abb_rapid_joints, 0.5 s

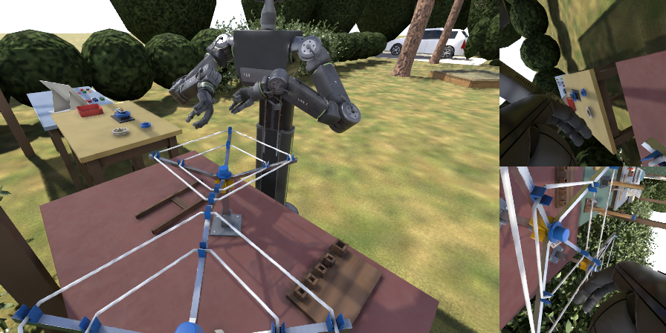R joints 48 25 -58 117 14 -73 -25, 555 -25 367, 78 -30 -55, 30 95 -10, 34, tips 13 16 105, 20 63 105, 5 63 105, -8 34 56, -18 33 49. L joints 24 42 -34 138 76 -62 -92, 373 24 367, 65 -52 -54, 67 73 10, 34, tips 12 -16 105, 20 -62 106, 6 -62 105, -8 -34 55, -18 -33 50. Torso joints 842. Base. Camera 1106 507 641, -75 -42 -52, -49 87 1
T_ROB_R: MoveAbsJ [48.0,25.4,-58.0,116.9,13.7,-73.2,-25.0], vmax, fine, tool0;
T_ROB_R: g_MoveTo 33.8;
T_ROB_R: Set_thumb [12.9,16.3,104.6];
T_ROB_R: Set_index [20.4,62.6,105.1];
T_ROB_R: Set_middle [5.5,62.7,105.0];
T_ROB_R: Set_ring [-8.2,33.9,55.6];
T_ROB_R: Set_little [-18.3,32.6,49.5];
T_ROB_L: MoveAbsJ [23.8,42.0,-34.2,138.2,75.7,-62.3,-91.6], vmax, fine, tool0;
T_ROB_L: g_MoveTo 33.7;
T_ROB_L: Set_thumb [12.3,-16.0,104.7];
T_ROB_L: Set_index [19.6,-62.2,105.8];
T_ROB_L: Set_middle [5.5,-62.4,105.4];
T_ROB_L: Set_ring [-8.3,-33.9,55.3];
T_ROB_L: Set_little [-18.4,-33.3,49.8];
Set_torso [841.6];
Set_base [0.0,0.0,0.0];

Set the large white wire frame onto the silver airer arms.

Stop;
